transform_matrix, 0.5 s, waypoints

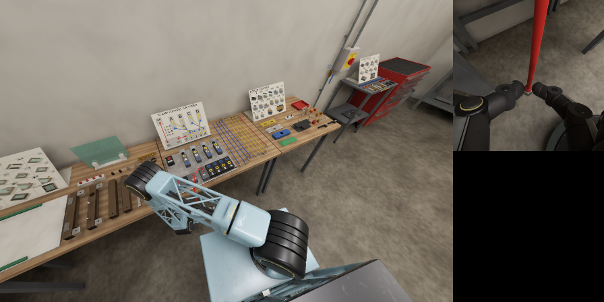R 502 255 663, 60 -30 -74, -43 -90 2, 10, tips 0 -18 176, 30 125 157, 0 15 178, -30 123 158. Base. Head -17 49. Camera 15 181 1834, 63 -20 -75, -30 -96 0
matrix: 0.674 -0.431 0.599 0.502 -0.307 -0.902 -0.304 0.255 0.672 0.021 -0.741 0.663; gripper: 0.010; thumb: 0.000 -0.018 0.176; index: 0.030 0.125 0.157; middle: 0.000 0.015 0.178; ring: -0.030 0.123 0.158
base: 0.000 0.000 0.000
head: -0.301 0.850

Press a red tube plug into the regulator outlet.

matrix: 0.674 -0.431 0.599 0.502 -0.307 -0.902 -0.304 0.256 0.672 0.021 -0.740 0.663; gripper: 0.000; thumb: 0.000 0.003 0.165; index: 0.030 0.115 0.165; middle: 0.000 -0.016 0.161; ring: -0.030 0.112 0.167
base: 0.000 0.000 0.001
head: -0.298 0.850
